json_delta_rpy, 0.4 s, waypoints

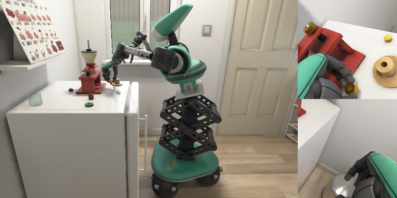R 459 -104 961, -2 15 -99, 98 20 1, 17, tips 15 24 124, 15 70 125, 7 43 74, -10 41 66, -21 39 60. L 473 240 902, 0 0 -100, -97 24 0, 16, tips 15 -30 124, 24 -61 125, 6 -61 125, -10 -40 61, -21 -40 55. Base. Camera 56 1368 1219, 15 -93 -35, -99 -16 2

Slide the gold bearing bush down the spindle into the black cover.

{"right": {"position": {"x": -0.2, "y": -0.1, "z": -0.2}, "thumb": {"thumb_x": 0.2, "thumb_y": 0.2, "thumb_z": 0.0}, "index": {"index_x": -0.5, "index_y": 0.2, "index_z": 0.1}, "middle": {"middle_x": 0.0, "middle_y": 0.1, "middle_z": 0.2}, "ring": {"ring_x": 0.0, "ring_y": 0.1, "ring_z": 0.0}, "little": {"little_x": 0.3, "little_y": -0.1, "little_z": 0.0}}, "left": {"position": {"x": -15.6, "y": 35.0, "z": 92.9}, "rotation": {"roll": 0.0, "pitch": -0.1, "yaw": -1.2}, "grip": 0.02, "thumb": {"thumb_x": 0.7, "thumb_y": -9.8, "thumb_z": -2.7}, "index": {"index_x": -1.0, "index_y": 5.7, "index_z": -1.8}, "middle": {"middle_x": -0.2, "middle_y": 5.3, "middle_z": -2.0}, "ring": {"ring_x": 0.0, "ring_y": -1.0, "ring_z": -3.8}, "little": {"little_x": -0.1, "little_y": 0.0, "little_z": -2.5}}, "base": {"forward": -0.1, "left": 0.1, "turn_left": 0.0}}
